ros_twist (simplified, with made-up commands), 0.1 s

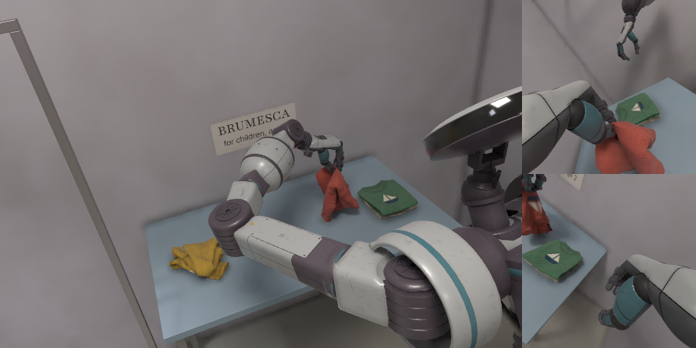R 590 -513 207, 1 -1 -100, 100 0 1, 46, tips 21 25 153, 30 91 155, 6 91 154. L 803 -93 212, 1 -25 -97, -5 97 -25, 0, tips 22 -47 154, 32 -65 155, 6 -63 153. Base. Camera -309 608 1030, 80 -29 -53, -42 -90 -13

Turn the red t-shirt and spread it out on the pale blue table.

right_twist: {linear: {x: 0.000, y: 0.000, z: 0.000}, angular: {x: 0.00, y: 0.00, z: 0.00}}
right_gripper: {position: 0.047}
right_thumb: {thumb_x: 0.000, thumb_y: 0.000, thumb_z: 0.000}
right_index: {index_x: 0.000, index_y: 0.000, index_z: 0.000}
right_middle: {middle_x: 0.000, middle_y: 0.000, middle_z: 0.000}
left_twist: {linear: {x: 0.007, y: -0.058, z: 0.013}, angular: {x: -0.01, y: -0.01, z: 0.39}}
left_gripper: {position: 0.000}
left_thumb: {thumb_x: 0.000, thumb_y: 0.000, thumb_z: 0.000}
left_index: {index_x: 0.000, index_y: 0.000, index_z: 0.000}
left_middle: {middle_x: 0.000, middle_y: 0.000, middle_z: 0.000}
cmd_vel: {linear: {x: 0.000, y: 0.000}, angular: {z: 0.00}}
